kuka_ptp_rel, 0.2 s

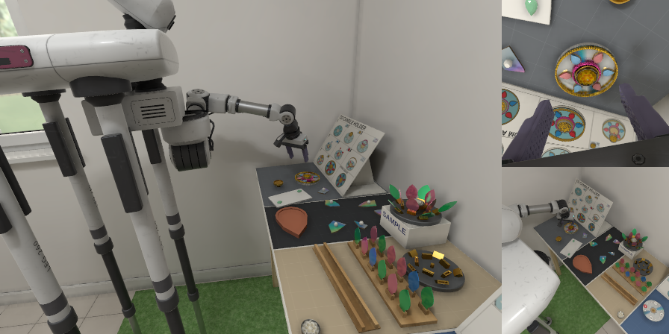R joints -90 106 98 113 97 66 119, 682 303 143, 29 21 -94, -56 83 1, 70. Torso joints 675. Base. Camera 299 -702 546, 14 91 -38, 98 -19 -9

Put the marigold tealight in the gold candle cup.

END
